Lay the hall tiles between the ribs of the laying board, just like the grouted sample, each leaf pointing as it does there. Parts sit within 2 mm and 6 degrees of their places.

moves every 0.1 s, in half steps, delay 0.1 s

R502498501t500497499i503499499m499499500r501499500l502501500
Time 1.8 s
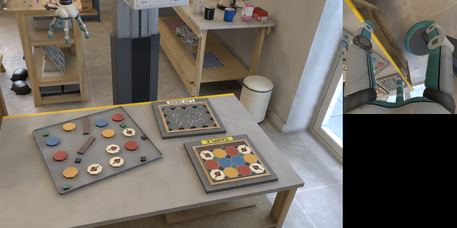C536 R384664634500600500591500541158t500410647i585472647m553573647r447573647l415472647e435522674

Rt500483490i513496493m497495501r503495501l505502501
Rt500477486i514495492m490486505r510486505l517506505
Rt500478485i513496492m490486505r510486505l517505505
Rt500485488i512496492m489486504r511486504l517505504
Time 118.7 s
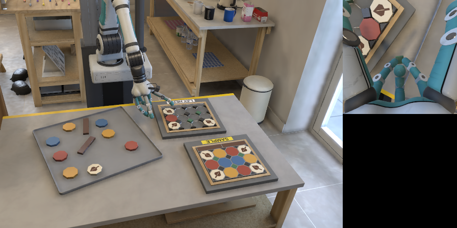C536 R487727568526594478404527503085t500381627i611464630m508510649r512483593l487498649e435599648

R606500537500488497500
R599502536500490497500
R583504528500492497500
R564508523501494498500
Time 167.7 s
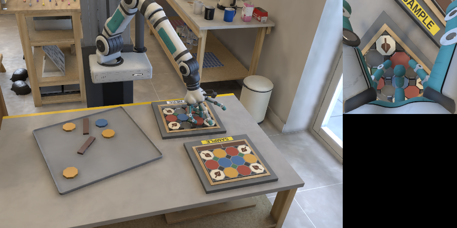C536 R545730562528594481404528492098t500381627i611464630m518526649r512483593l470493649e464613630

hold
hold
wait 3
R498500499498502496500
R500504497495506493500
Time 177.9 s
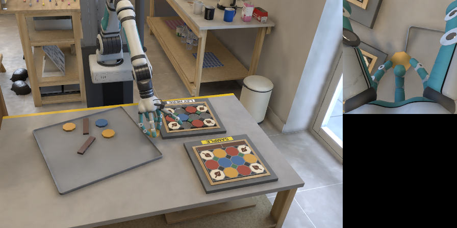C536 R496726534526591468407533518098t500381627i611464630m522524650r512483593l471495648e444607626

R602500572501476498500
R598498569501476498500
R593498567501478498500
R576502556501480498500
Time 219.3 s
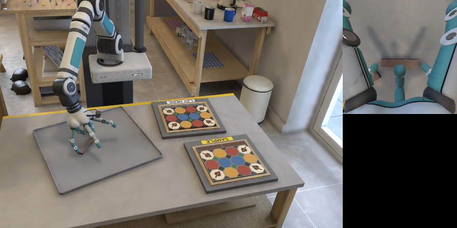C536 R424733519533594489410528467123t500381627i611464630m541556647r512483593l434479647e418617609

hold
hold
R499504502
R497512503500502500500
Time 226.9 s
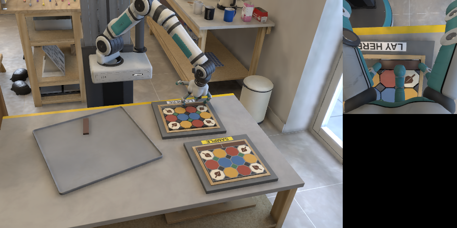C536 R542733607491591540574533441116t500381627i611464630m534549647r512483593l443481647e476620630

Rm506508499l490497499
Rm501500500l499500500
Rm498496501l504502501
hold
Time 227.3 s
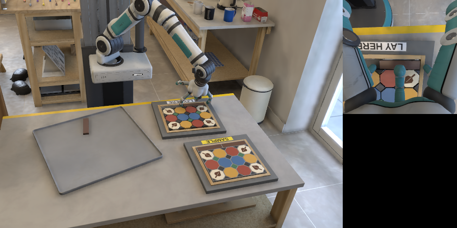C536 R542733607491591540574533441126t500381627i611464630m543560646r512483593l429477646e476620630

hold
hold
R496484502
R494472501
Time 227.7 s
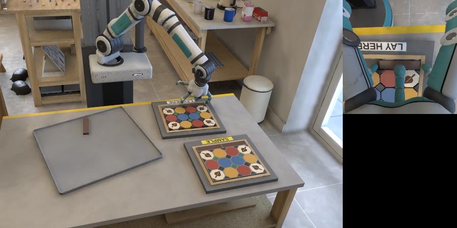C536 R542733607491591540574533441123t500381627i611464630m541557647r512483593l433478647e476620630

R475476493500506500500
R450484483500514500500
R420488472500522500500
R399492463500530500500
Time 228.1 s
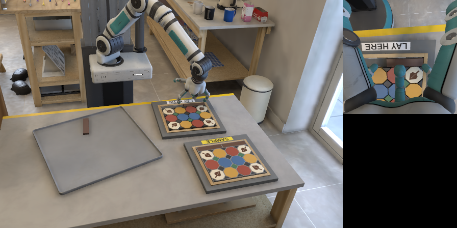C536 R536729605493591540571533437123t500381627i611464630m541557647r512483593l433478647e471616631

R389494459500534500500
R387496458500536500500
R386498457499536502500
R386498457499538502500
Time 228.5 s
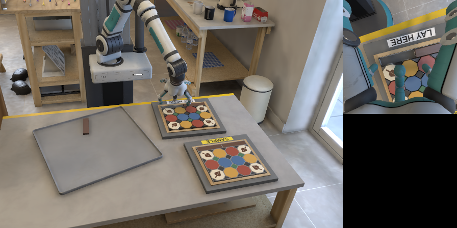C536 R513728596504591541553532421123t500381627i611464630m541557647r512483593l433478647e456609631

R389498457502540501500
R389498457502542501500
R389500457499544502500
R387498458499544502500
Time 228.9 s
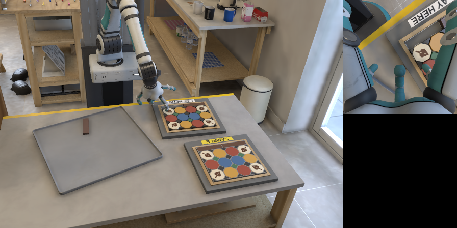C536 R489728585517591538526533409123t500381627i611464630m541557647r512483593l433478647e443605631

R387498455499544502500
R388498454499544502500
R387498455500544503500
R386498454500544503500
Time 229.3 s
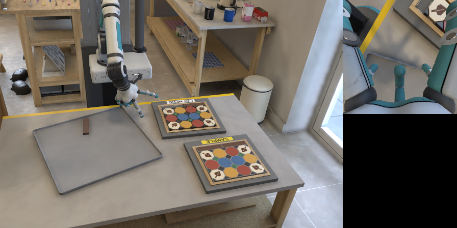C536 R464728575528591530493533406123t500381627i611464630m541557647r512483593l433478647e433603632

R387500452499544502500
R387500452499544502500
R390502455499542502500
R396506457499538502500
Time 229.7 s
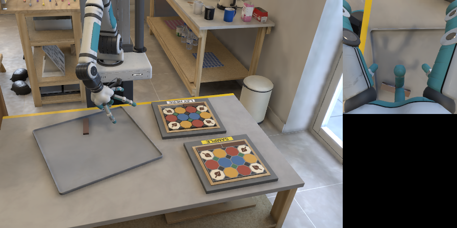C536 R439728564537591519462533414123t500381627i611464630m541557647r512483593l433478647e424604629

R414514464499530502500
R433520472499522502500
R458520482500514503500
R476516491502508501500
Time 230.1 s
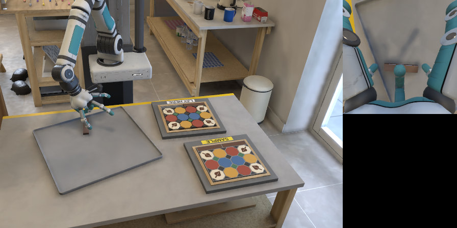C536 R419731555540591509441533426123t500381627i611464630m541557647r512483593l433478647e415608623

R490508497
hold
hold
hold
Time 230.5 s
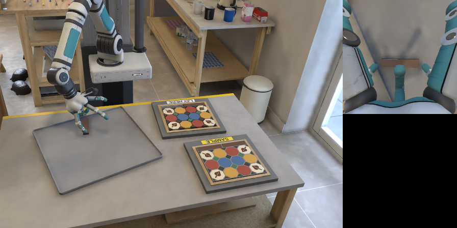C536 R417733554540591509439534428123t500381627i611464630m541557647r512483593l433478647e414609622

hold
hold
R502498501
hold
hold
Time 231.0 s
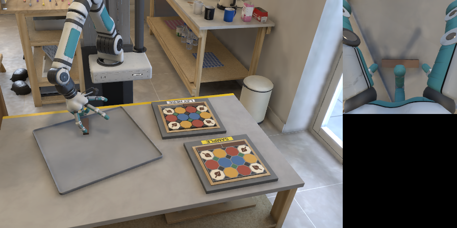C536 R417733554540591509439533428123t500381627i611464630m541557647r512483593l433478647e414609622

hold
R500508500
R500514500498502499500
R500516500
R499514502
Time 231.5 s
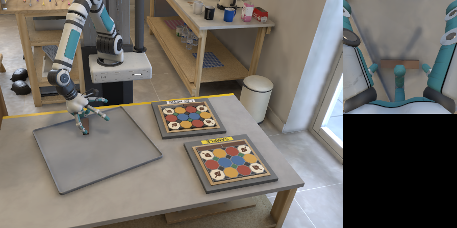C536 R417735554540591508439533428123t500381627i611464630m541557647r512483593l433478647e414609621

hold
hold
hold
Rm493489500l512504500
hold
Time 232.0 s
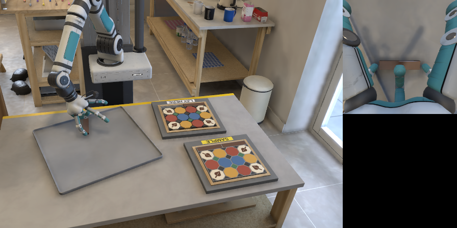C536 R417737554540591508439533428123t500381627i611464630m541557647r512483593l433478647e414610620

hold
Rm495495500l508503500
Rm493494500l510504500
Rm492494500l511505499
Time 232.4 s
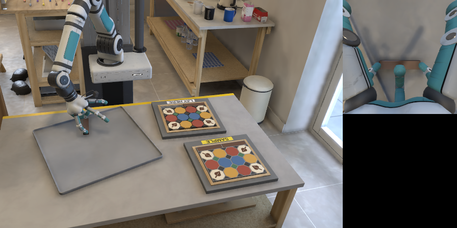C536 R417737554540591508439533428116t500381627i611464630m536547647r512483593l444481647e414610620

Rm490493500l512507499
Rm488492499l514508498
Rm486491498l514510498
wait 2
R502486501
R505472504500498500500
R523462513500490500500
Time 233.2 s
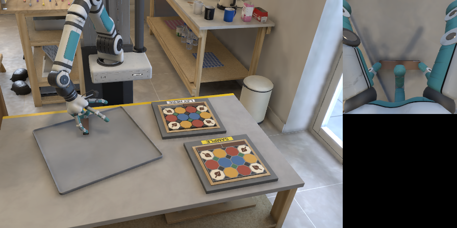C536 R417735554540591508439533428117t500381627i611464630m535549647r512483593l444481647e414609622

R547458525500482500500
R575462537500468500500
R598472548500458500500
R608484551500452500500
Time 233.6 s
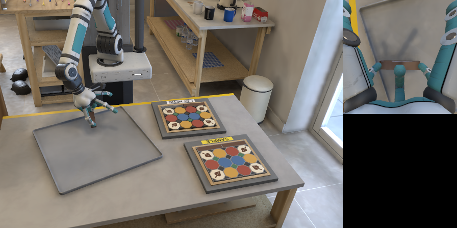C536 R430727560538591515454533418117t500381627i611464630m534549647r512483593l444482647e422604629

R608492554500450500500
R605496554501448498500
R607496553501446498500
R607498553501446498500
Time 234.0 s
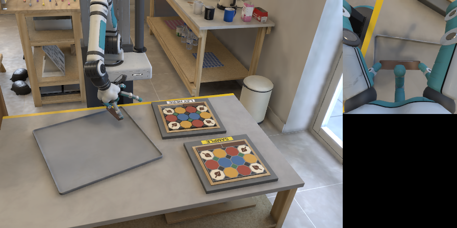C536 R451726571530592527483532407117t500381627i611464630m534549647r512483593l444482647e429603632

R607498553501446498500
R605498551501446498500
R605498551501448498500
R606498550501448498500
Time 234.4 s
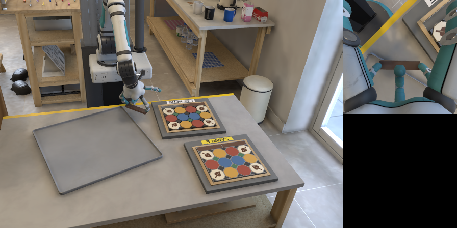C536 R478726584514591538528533410117t500381627i611464630m534549647r512483593l444482647e441604633

R605498548500448497500
R602500546500452497500
R594502545501456498500
R578504537501464498500
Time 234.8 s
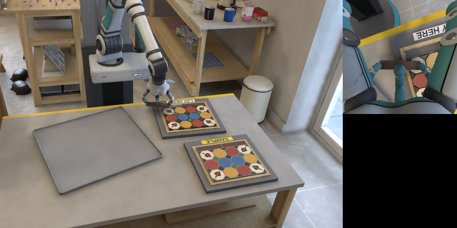C536 R501726595499591541560533427117t500381627i611464630m534549647r512483593l444482647e453607633

R560506528500474497500
R539506519500482497500
R520504511500490500500
R506504505
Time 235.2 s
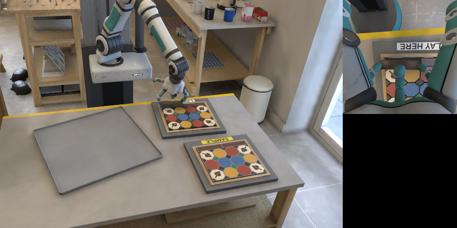C536 R512728600492591540572533439117t500381627i611464630m534549647r512483593l444482647e459609633

R499506502
R497504500
hold
hold
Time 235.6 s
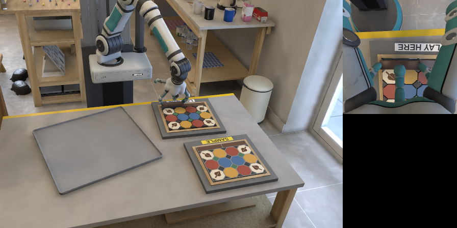C536 R513729601491591540573533441117t500381627i611464630m534549647r512483593l444482647e460610632

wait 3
R497498500
hold
hold
R497502503
R497508503501498498500
R497510503
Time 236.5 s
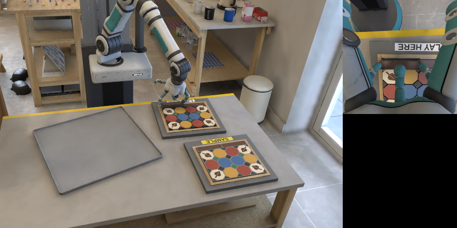C536 R513730601491591540573533441117t500381627i611464630m534549647r512483593l444482647e460610632

R497508500
R497506500
R499504502
R499502502
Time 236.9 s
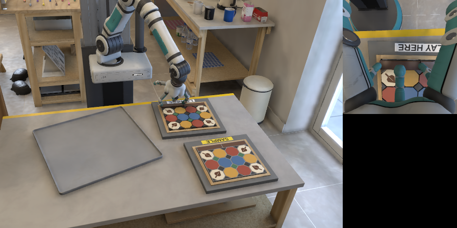C536 R513732601491591540574533441117t500381627i611464630m534549647r512483593l444482647e461611631

hold
hold
hold
Rm508510500l488496500
Rm510514499l484495499
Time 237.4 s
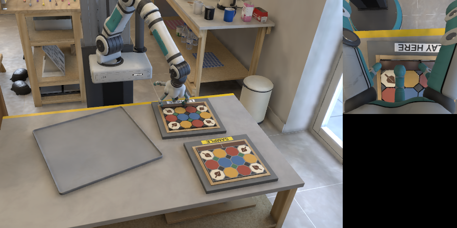C536 R513732601491591540574533441117t500381627i611464630m534550647r512483593l443482647e461611631

Rm511514498l484494498
Rm508510498l492497499
Rm501500500l502500500
Rm498495501
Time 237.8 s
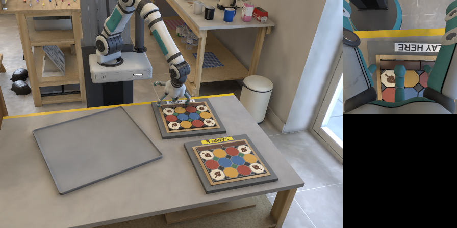C536 R513732601491591540574533441128t500381627i611464630m545563646r512483593l429477646e461611631

Rm496494501l505501501
hold
Rm498497500
hold
hold
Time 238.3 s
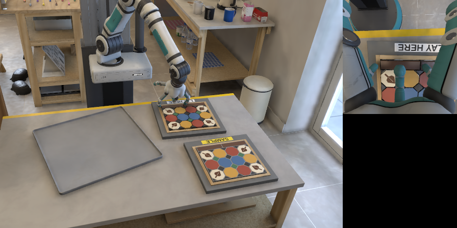C536 R513732601491591540574533441123t500381627i611464630m541557646r512483593l434478647e461611631

R499482502
R496462499
R478434490498506499500
R455414476497512500500
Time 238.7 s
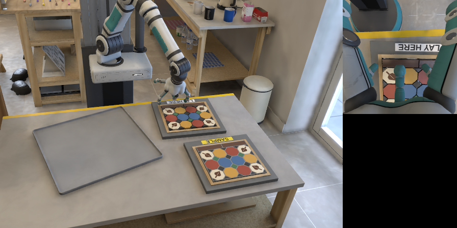C536 R512727600491591540573533441123t500381627i611464630m541556646r512483593l434478647e460610632

R430418462497520500500
R414436451497526500500
R406462448497528500500
R405482446494530501500
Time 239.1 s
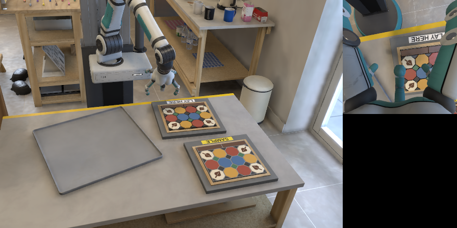C536 R494710589500592539560531427123t500381627i611464630m541556646r512483593l434478647e444602639

R407494446494530501500
R412498450496530502500
R426498458496524502500
R443498469496518502500
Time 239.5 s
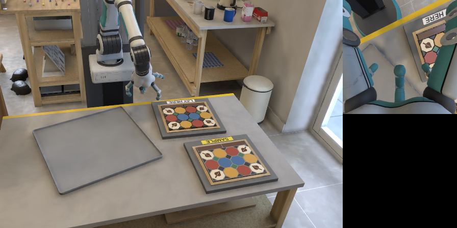C536 R477710579507593535544529415123t500381627i611464630m541556646r512483593l434478647e438601639

R462498480497512503500
R478498490499506502500
R490498497
hold
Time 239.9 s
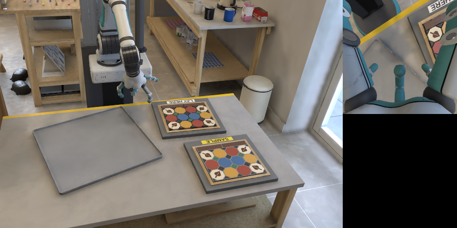C536 R470710575509594533537528411123t500381627i611464630m541556646r512483593l434478647e436601639

hold
hold
hold
hold
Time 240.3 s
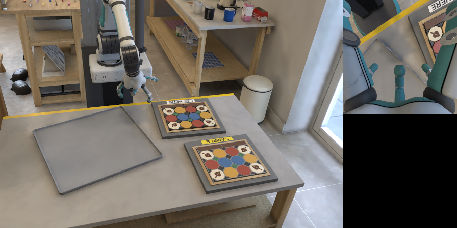C536 R470710575509594533537528411123t500381627i611464630m541556646r512483593l434478647e436601639

hold
hold
hold
hold
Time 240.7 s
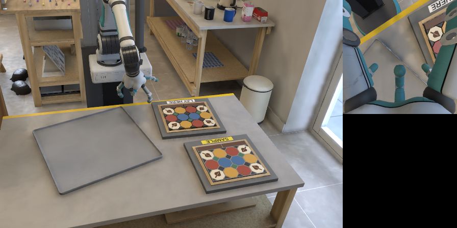C536 R470710575509594533537528412123t500381627i611464630m541556646r512483593l434478647e436601639

hold
hold
hold
hold
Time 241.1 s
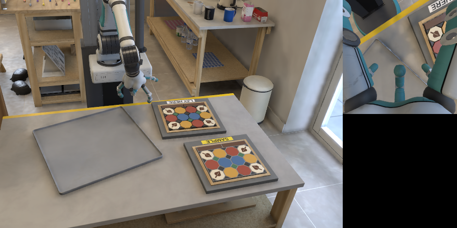C536 R470710575509594533537528412123t500381627i611464630m541556646r512483593l434478647e436601639

done
